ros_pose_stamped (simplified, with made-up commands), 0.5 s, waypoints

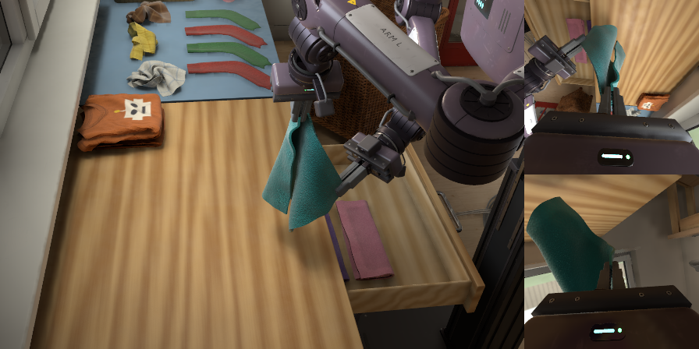R 362 22 962, 79 50 -35, -49 86 10, 3. L 449 0 1127, 0 -37 -93, 100 0 0, 3. Base. Camera 645 842 1717, -12 -75 -65, -99 13 3
right_pose: {position: {x: 0.3618, y: 0.0221, z: 0.9618}, orientation: {x: -0.182, y: 0.802, z: 0.187, w: 0.538}}
right_gripper: {position: 0.0029}
left_pose: {position: {x: 0.4494, y: -0.0004, z: 1.1273}, orientation: {x: 0.693, y: 0.696, z: -0.136, w: 0.134}}
left_gripper: {position: 0.0029}
base: {forward: 0.0000, left: 0.0000, turn_left: 0.000}

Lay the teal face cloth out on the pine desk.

right_pose: {position: {x: 0.3531, y: -0.0113, z: 0.9661}, orientation: {x: -0.267, y: 0.816, z: 0.167, w: 0.484}}
right_gripper: {position: 0.0000}
left_pose: {position: {x: 0.4423, y: 0.0058, z: 1.1369}, orientation: {x: 0.696, y: 0.698, z: -0.121, w: 0.121}}
left_gripper: {position: 0.0009}
base: {forward: 0.0006, left: 0.0002, turn_left: 0.000}
